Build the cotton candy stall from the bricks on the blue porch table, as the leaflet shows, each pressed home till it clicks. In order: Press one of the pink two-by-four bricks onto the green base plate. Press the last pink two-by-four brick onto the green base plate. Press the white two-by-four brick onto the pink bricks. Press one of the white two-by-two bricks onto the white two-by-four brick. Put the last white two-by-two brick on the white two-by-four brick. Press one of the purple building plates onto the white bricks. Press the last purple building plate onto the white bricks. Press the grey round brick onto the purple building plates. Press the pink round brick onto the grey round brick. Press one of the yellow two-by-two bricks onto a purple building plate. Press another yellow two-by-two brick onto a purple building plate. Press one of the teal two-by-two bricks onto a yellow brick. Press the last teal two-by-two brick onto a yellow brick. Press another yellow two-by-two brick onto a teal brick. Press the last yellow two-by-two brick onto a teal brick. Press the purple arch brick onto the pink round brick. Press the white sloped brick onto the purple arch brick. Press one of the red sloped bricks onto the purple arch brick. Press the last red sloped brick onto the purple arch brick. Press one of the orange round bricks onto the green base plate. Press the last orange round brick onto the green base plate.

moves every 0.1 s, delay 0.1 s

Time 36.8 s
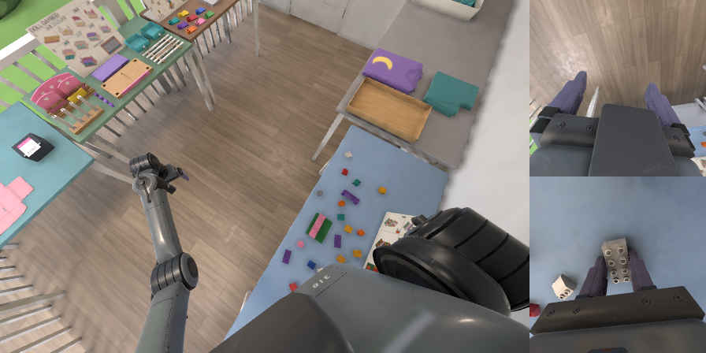C571 R585740181500600500577500436031e611636245 L398690311500600500585500553094e438632230

hold
R500498500
R500488500
R500478501
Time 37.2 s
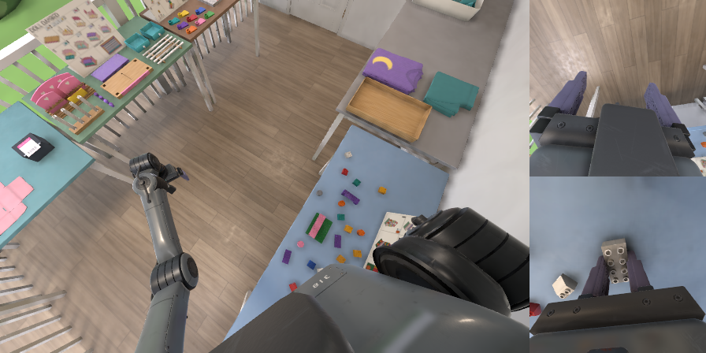C571 R585739181500600500577500436030e611636245 L398690311500600500585500553094e438632230

R499476507e504498512
R497479514
R493485529500499500500
R491490541500498500500
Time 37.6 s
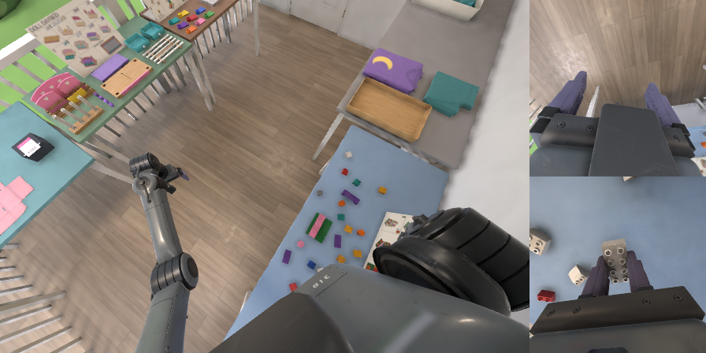C571 R584729185500600500577499436030e613635250 L398690311500600500585500553094e438632230

R489493549
R488494551501498500500
R488494552e508482539
R488495552500498501500e508478539
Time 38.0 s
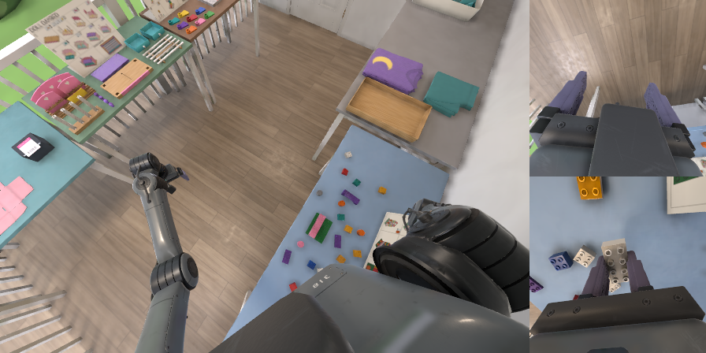C571 R579726207501600500579500438030e618629266 L398690311500600500585500553094e438632230

R489497552
R489499552500499500500
R488500552500498500500
R488501552499498500500
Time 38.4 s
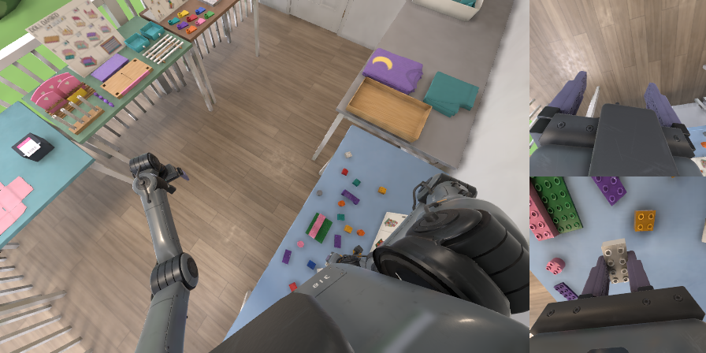C571 R574725230500600501580500440030e622619282 L398690311500600500585500553094e438632230

R489503552499498500500
R489504551
R489506549500498500500
R490507546
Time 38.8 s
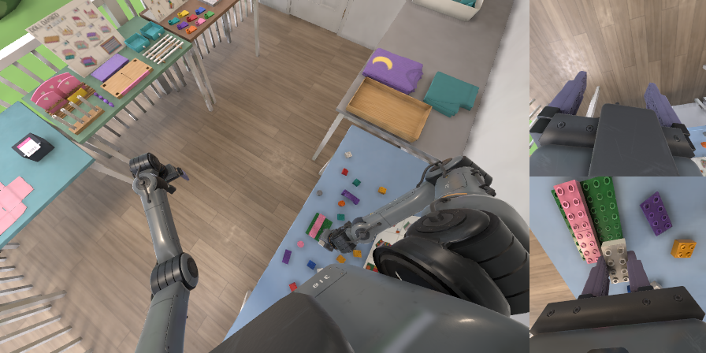C571 R569726254500600500582501442030e624610290 L398690311500600500585500553094e438632230

R492509535
R496511522500499499500
R498508510
hold
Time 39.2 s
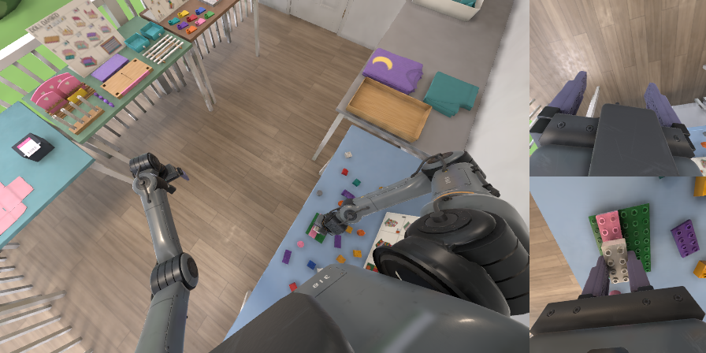C571 R566730267500600500583500444030e621609294 L398690311500600500585500553094e438632230

hold
hold
hold
R499503500
R499507500
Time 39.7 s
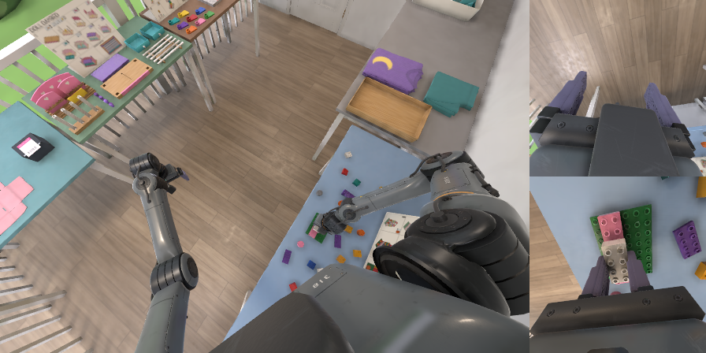C571 R566731268500600501583500444030e621610294 L398690311500600500585500553094e438632230

R499507500e495504502
R500506500
R500506501500499501500
R500508501
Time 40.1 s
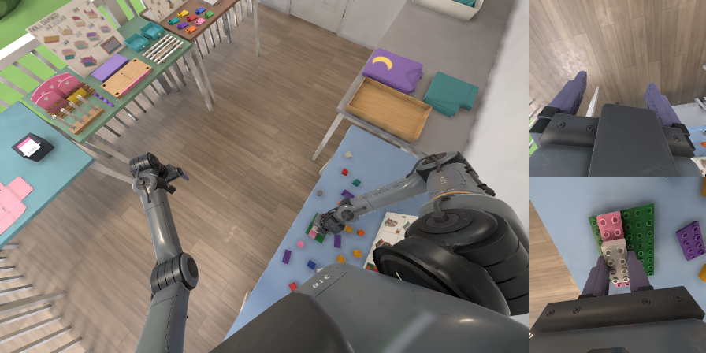C571 R565733267500600500583500444030e619611295 L398690311500600500585500553094e438632230

R500511501
R500513501500500500500
hold
hold
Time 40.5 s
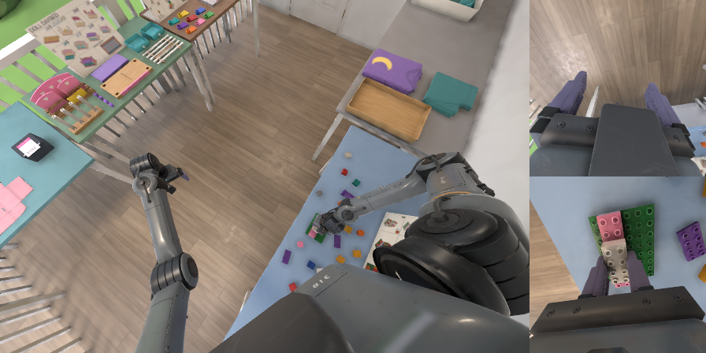C571 R565733267500600500583500445031e619611295 L399690311500600500585500553094e438632230

R500505500
R500499500
R500497501
R500498501
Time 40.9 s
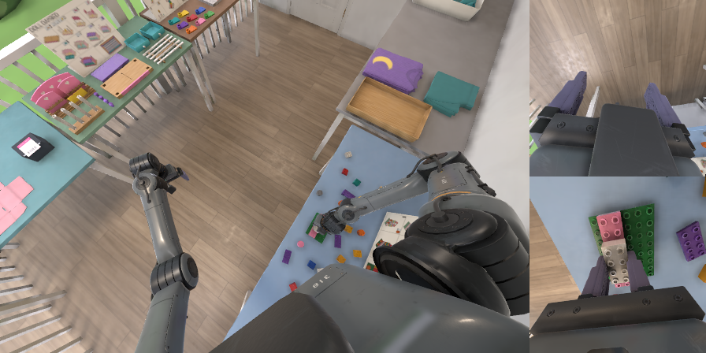C571 R565733267500600500583500445030e620611295 L398690311500600500585500553094e438632230

R500502501
R500505501
R500506500
R500507500
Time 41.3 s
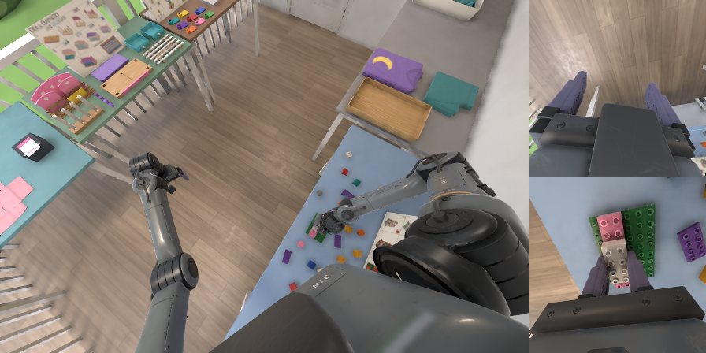C571 R565733268500600500583500445030e619611295 L398690311500600500585500553094e438632230

R500509500
R500510500
R500509500
hold
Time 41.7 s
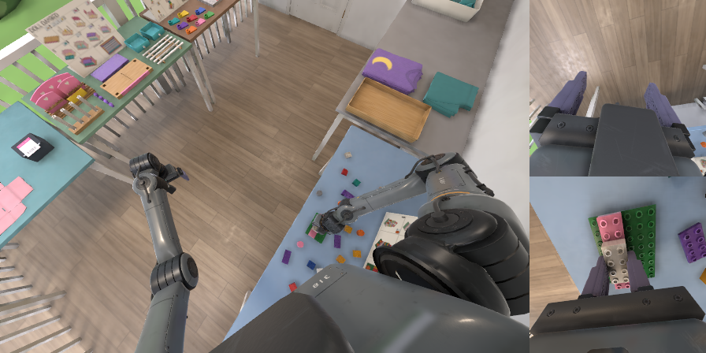C571 R565734268500600500583500445030e619612294 L399690311500600500585500553094e438632230

hold
R500505500
R500501500500500500513
hold
hold
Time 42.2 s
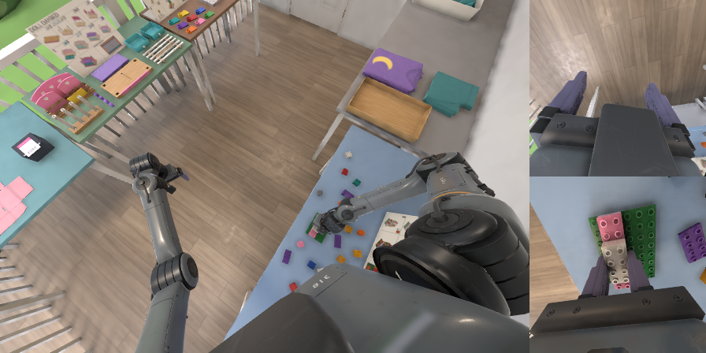C571 R565734268500600500583500445030e619611295 L398690311500600500585500553094e438632230

hold
hold
hold
R500497500
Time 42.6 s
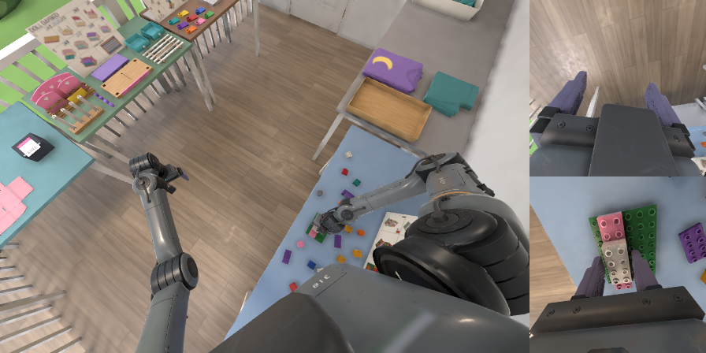C571 R565734268500600500583500445043e619612294 L398690311500600500585500553094e438632230

R500487500
R500477498500501500500
R500477492500504500500
R500483483500509500500
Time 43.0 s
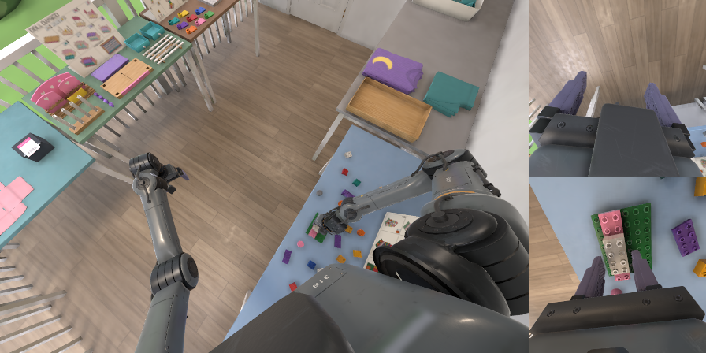C571 R565727267500600500582500443043e621608295 L398690311500600500585500553094e438632230

R500489469500516500500
R500493456500522500500
R499497450500525500500
R499500448500526500500e497521480
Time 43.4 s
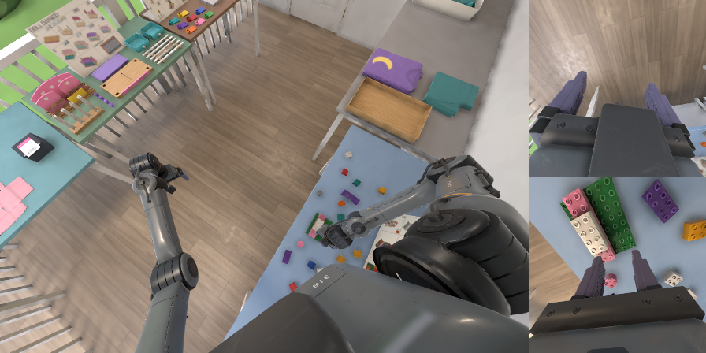C571 R565723252500600500564500423043e624609291 L398690311500600500585500553094e438632230

R499505448500526500500
R500509449500525500500
R500511450501525500500
R500511453501524500500
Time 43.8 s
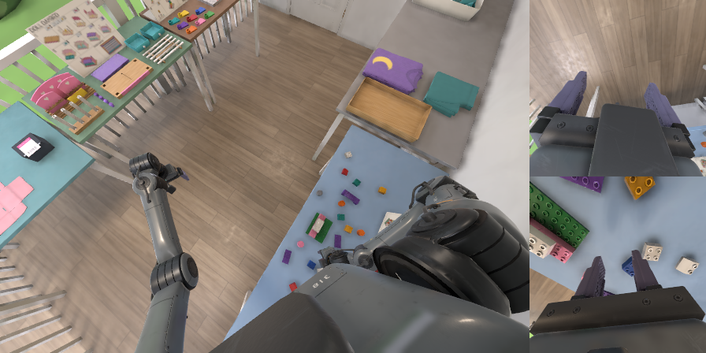C571 R565725228500600500529500404043e622620280 L398690311500600500585500553094e438632230

R499510463500519500500
R500507475500513500500
R500504488500507500500
hold
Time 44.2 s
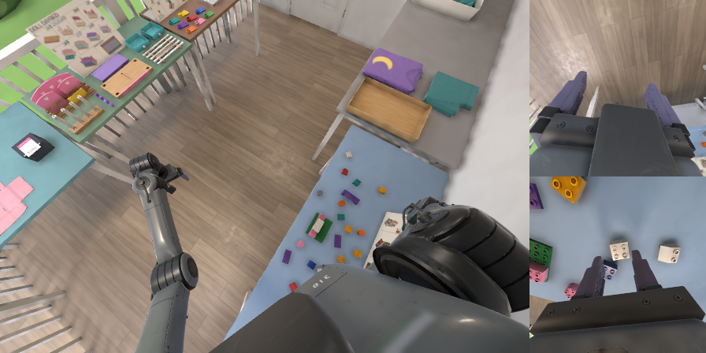C571 R565729215500600500504500400043e618629267 L398690311500600500585500553094e438632230

hold
R500500500
R500501500
R500508500
R500515500500499500500
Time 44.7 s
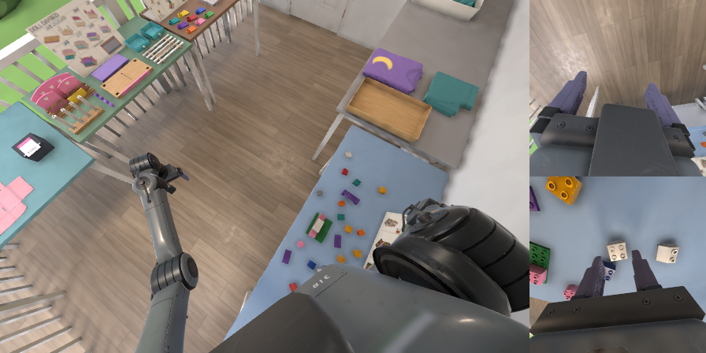C571 R565730213500600500502500400043e618629266 L398690311500600500585500553094e438632230

R500519500
R500519500
R500515500
R500511500500500500460
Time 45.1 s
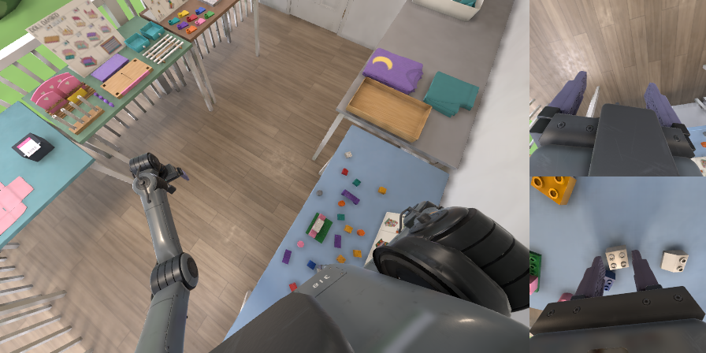C571 R565737213500600500503500400043e616631264 L398690311500600500585500553094e438632230

R501505500500500500460
R500501500500500500460
hold
R500500500500500500460
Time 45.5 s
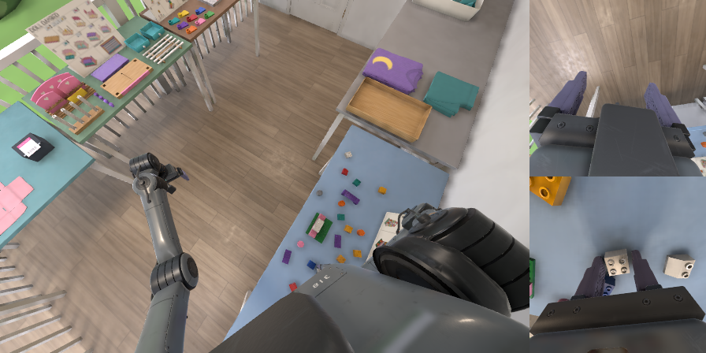C571 R565740213500600500503500400040e615632263 L398690311500600500585500553094e438632230

R500500500
R500498500
R500489500e501498507
R500480501
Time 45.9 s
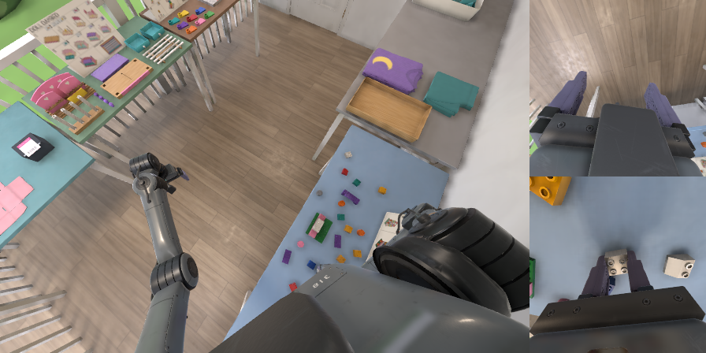C571 R565740213500600500503500400030e616632263 L398690311500600500585500553094e438632230

R499476506500497500500
R499477511500493500500
R497481523500486500500
R495485534500479500500
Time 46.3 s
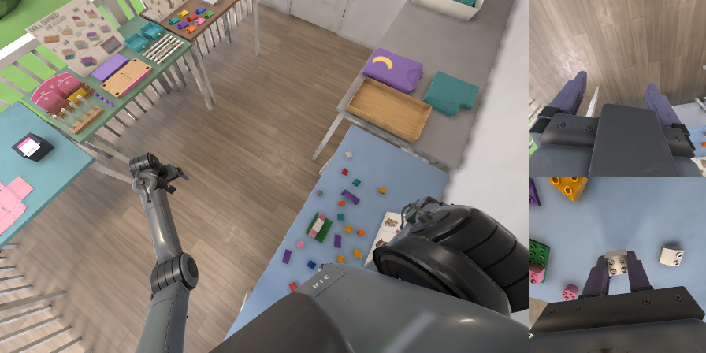C571 R565730216500600500508500400030e618629269 L398690311500600500585500553094e438632230

R493488542500475500500
R493490545500473500500
R493492546500472500500
R494494545500472500500
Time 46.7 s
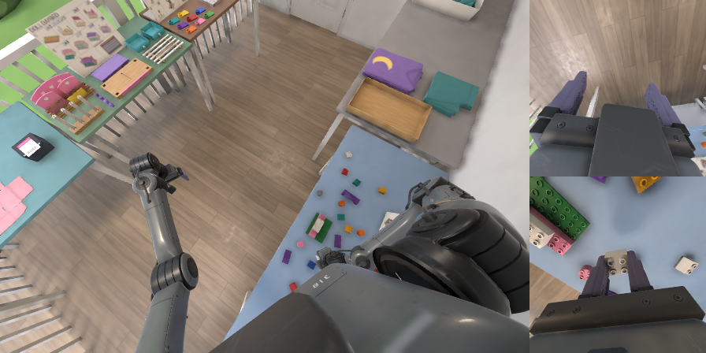C571 R562724233500600500544500410030e620620281 L398690311500600500585500553094e438632230

R494497543500473500500
R495501540499476500500e495488520
R496507529499482500500
R498510518500488499500
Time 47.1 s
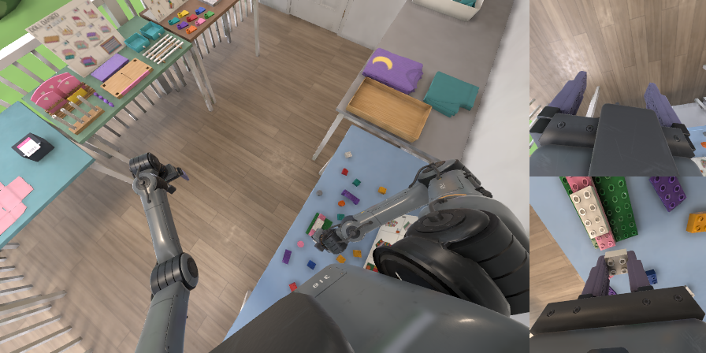C571 R559723253500600500576500435030e621613291 L398690311500600500585500553094e438632230

R499507507
R499502503500499500500
R499500501
hold
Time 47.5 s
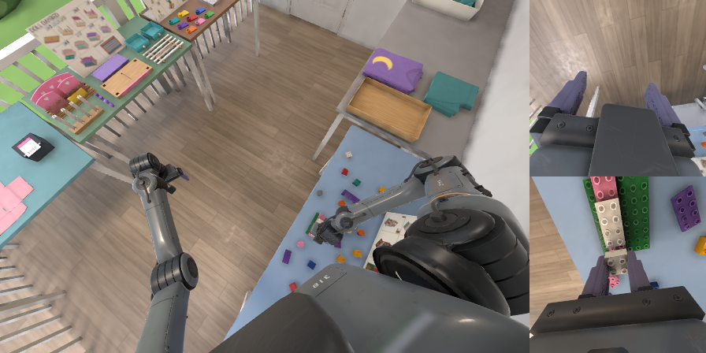C571 R559726258500600500583500444030e619613293 L398690311500600500585500553094e438632230

R500501499
R500505499
R500509498
R500510498
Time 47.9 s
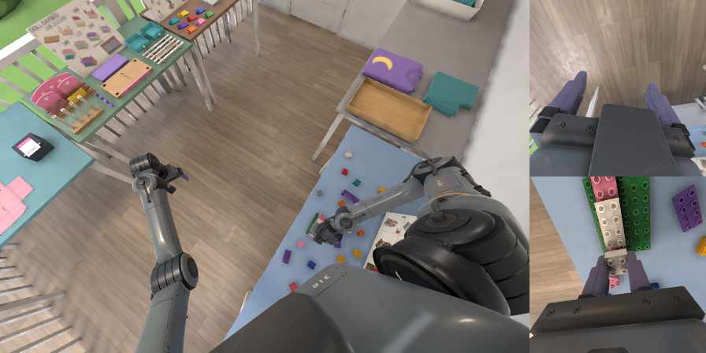C571 R559727258500600500583500444030e618614293 L398690311500600500585500553094e438632230

R500510500
R501509501
R501508501
R501507500
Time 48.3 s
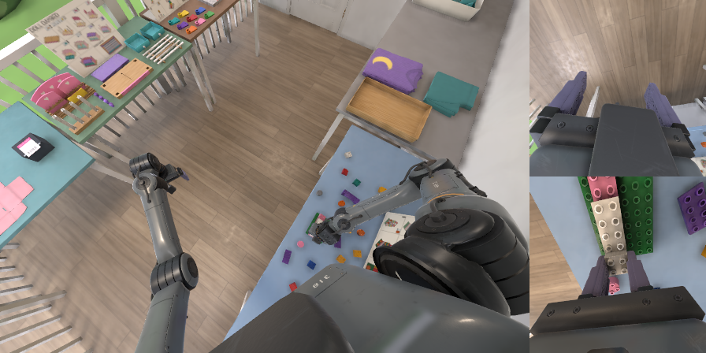C571 R559731258500600500583500444030e617616292 L398690311500600500585500553094e438632230

R500506500
R500507500
R500508500
R500507500
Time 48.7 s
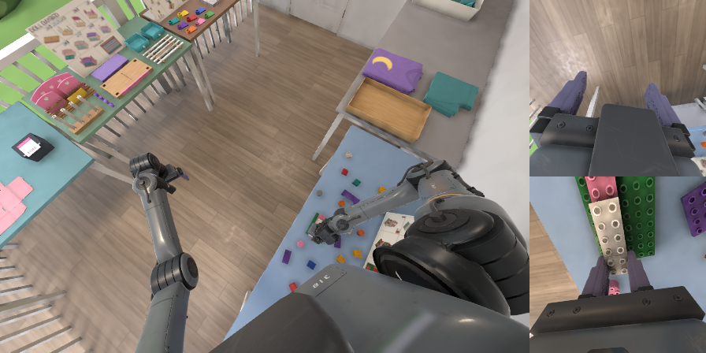C571 R559734258500600500583500444031e616618291 L398690311500600500585500553094e438632230

R500506500
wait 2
R500503500
R500501500500500500513
hold
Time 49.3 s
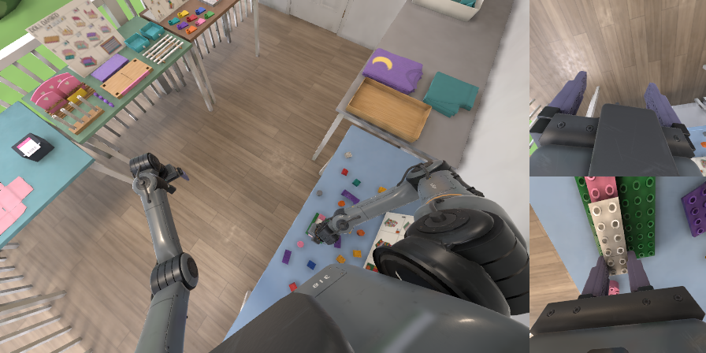C571 R559734258500600500583500444030e616618291 L398690311500600500585500553094e438632230

R500500500
hold
hold
hold
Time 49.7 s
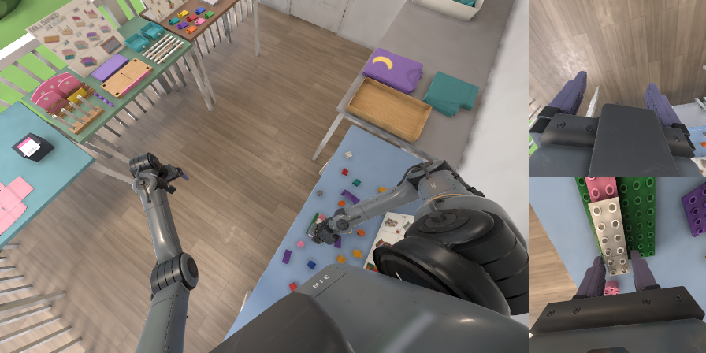C571 R559734258500600500583500444043e616618291 L398690311500600500585500553094e438632230

R500498500
R500488501
R502478503500502500500
R505478509499505501500
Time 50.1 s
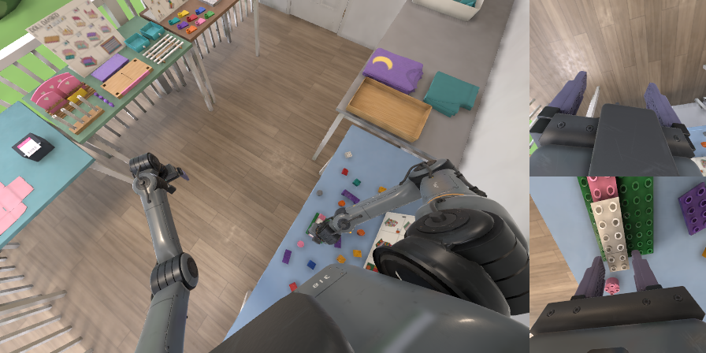C571 R559730258500600500583500444043e617616292 L398690311500600500585500553094e438632230

R509484516499509501500
R516490527498517502500
R522493537497523503500
R525495543497525503500
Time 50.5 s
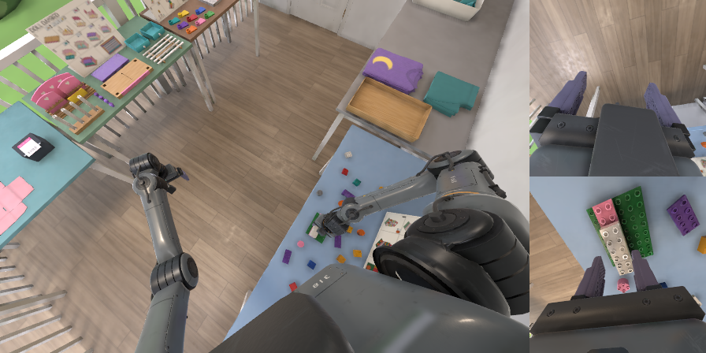C571 R564724267497600498569500428043e623607294 L398690311500600500585500553094e438632230

R525496545497526504500
R525497546498527504500
R526498546498527504500
R525500545499527505500
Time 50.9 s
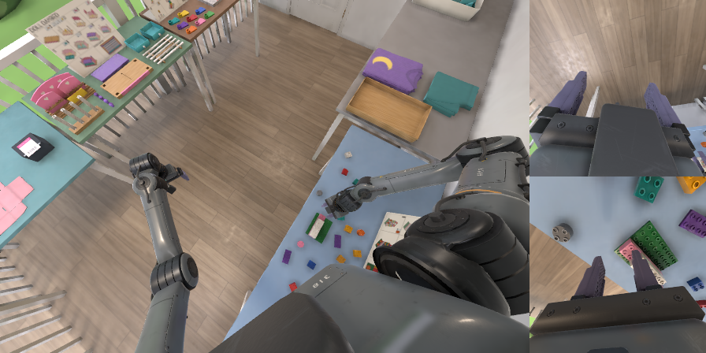C571 R576722288490599496535500406043e630593296 L398690311500600500585500553094e438632230

R525500546500527504500
R525501546500527504500
R525502547500527505500
R526502547501527505500
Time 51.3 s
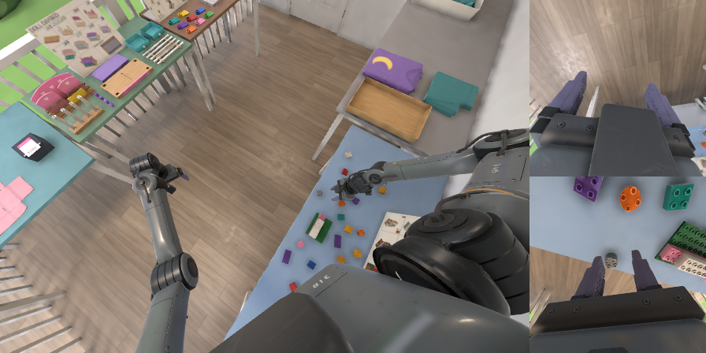C571 R587722308483598501493500400043e632586296 L398690311500600500585500553094e438632230

R526503547501526504500
R526504546501526504500
R525504547502527504500
R526505547503527504500
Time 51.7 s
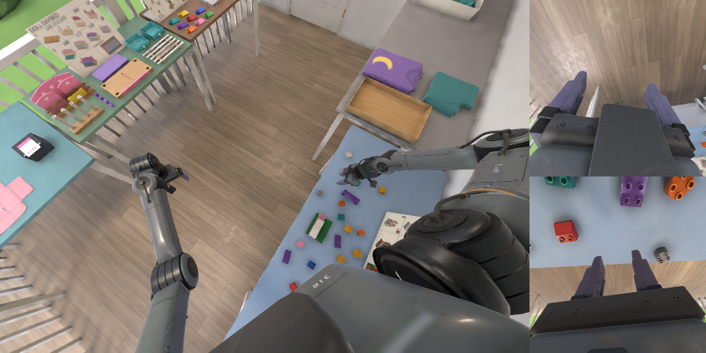C571 R599724329478597511453500412043e632586296 L398690311500600500585500553094e438632230

R526506547504527503500
R527506547504526503500e491515504
R527506547504526503500
R527506547504526502500
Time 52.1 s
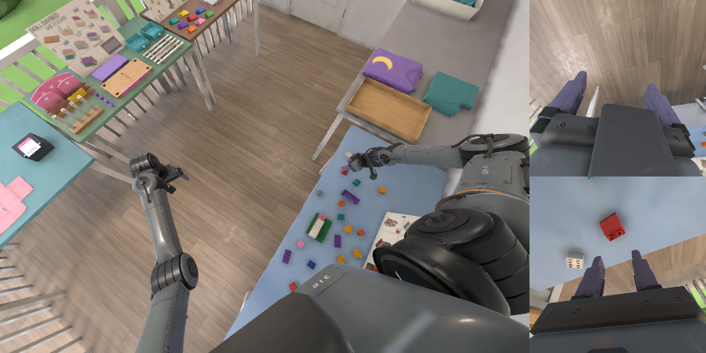C571 R611726351480595525422500438043e629592297 L398690311500600500585500553094e438632230

R526507543503525502500
R521506535503521501500
R515504524503515500500
R508502513502507500500
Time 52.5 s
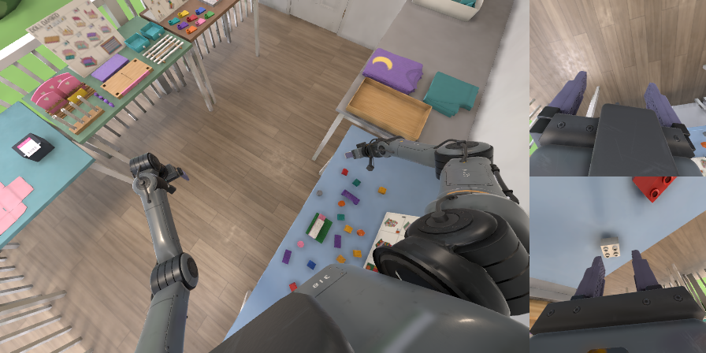C571 R621729368488593534405499469043e623603298 L398690311500600500585500553094e438632230

hold
R500500500500500499500
hold
hold
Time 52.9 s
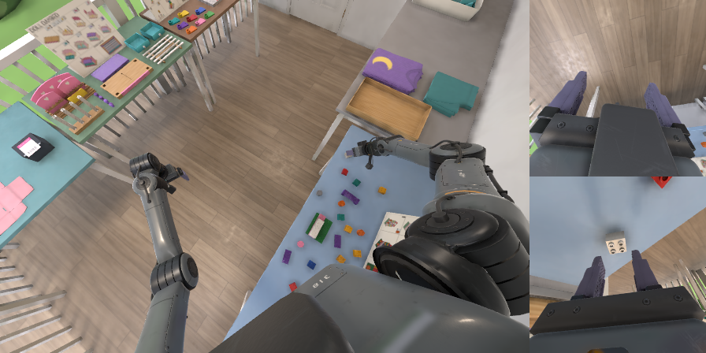C571 R623729370490593536404500472043e621605299 L398690311500600500585500553094e438632230

R500507500500501500500
R500515499
R498518499500501500500
R499517500
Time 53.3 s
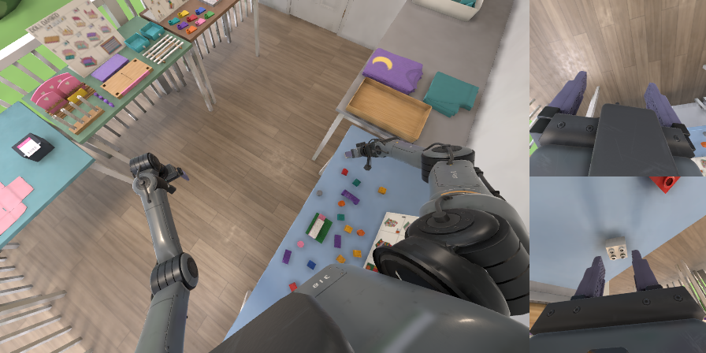C571 R623734370490593536404500473043e618608299 L398690311500600500585500553094e438632230

R500513501
R500510500500500500460
R501505500500500500460
R500501500500500500460
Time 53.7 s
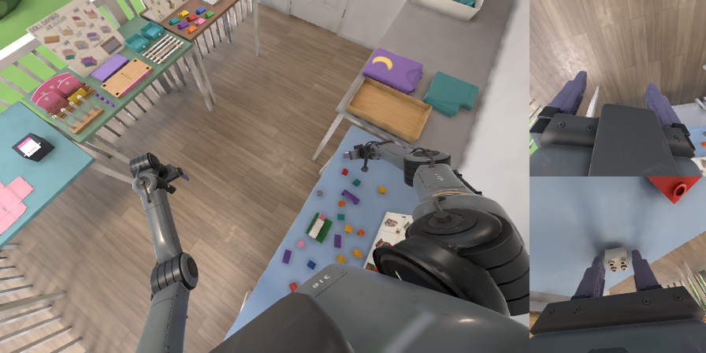C571 R623739370490593536404500474043e611615299 L398690311500600500585500553094e438632230

R501500500500500500460
hold
hold
R500498500
R500489500
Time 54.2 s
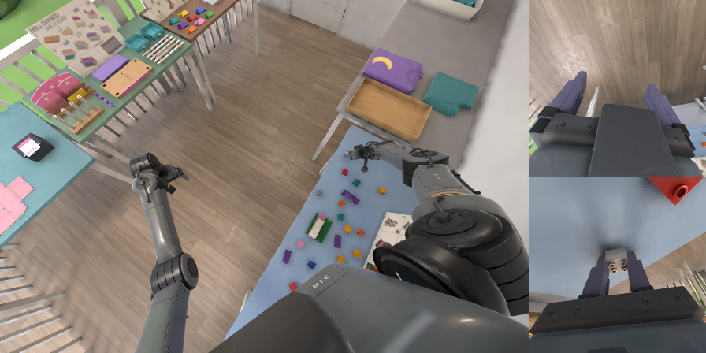C571 R623739370490593536404500474030e611616299 L398690311500600500585500553094e438632230

R500479500
R499476497500497500500
R494478491500493500500
R487484480500486500500
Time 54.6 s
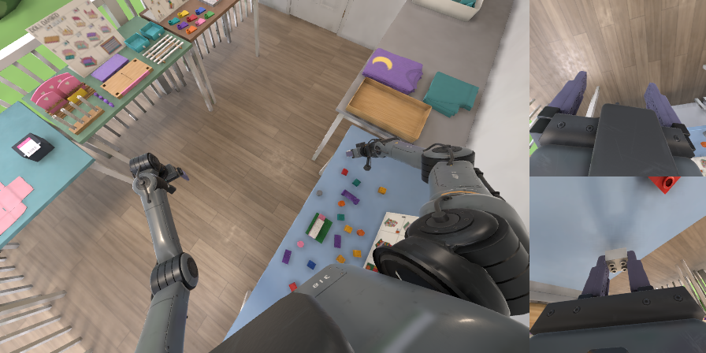C571 R622732369490593536404500472030e620607298 L398690311500600500585500553094e438632230

R482489472500479500500
R479492465500475501500
R477493462499473501500
R477494461499471500500
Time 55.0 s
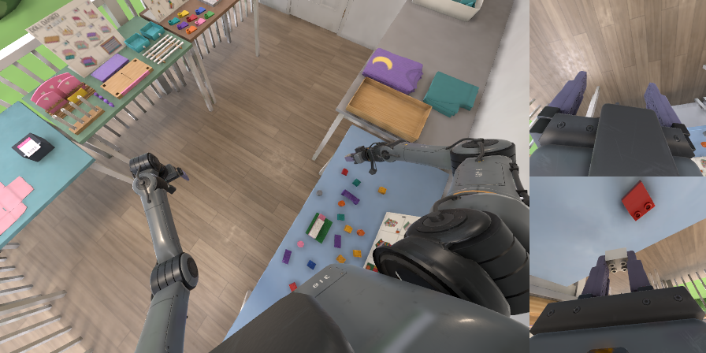C571 R615726358480593532416500445030e628596296 L398690311500600500585500553094e438632230

R477494460500471500500
R477494460500472501500
R477495460500472501500
R478496460500471500500
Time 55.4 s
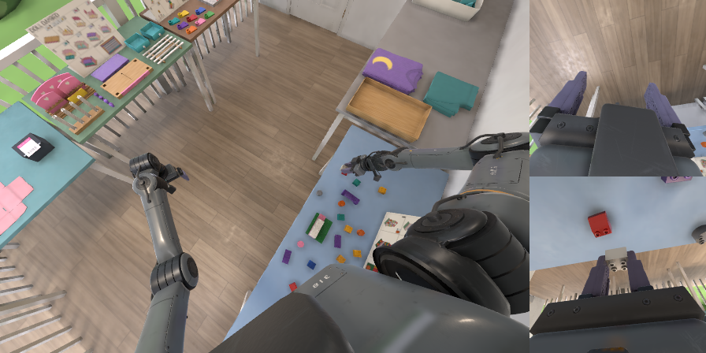C571 R605723340469593520448500415030e632588295 L398690311500600500585500553094e438632230

R478496459499471500500
R478497460499472500500
R478498460500472500500
R478498460500472500500
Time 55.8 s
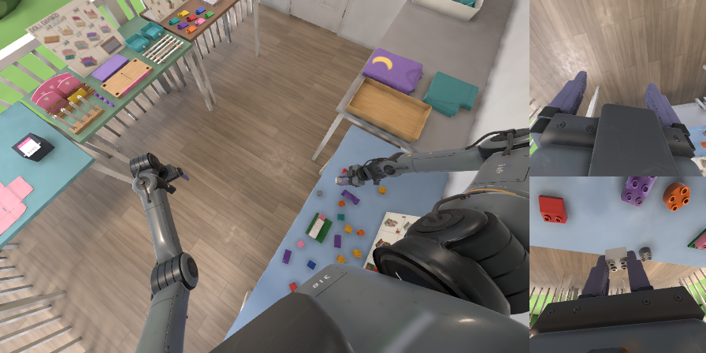C571 R595721322463593504490500401030e633585295 L398690311500600500585500553094e438632230

R479499460499472500500
R480500460499471500500
R480501459500471500500
R479501460500472500500e494508505
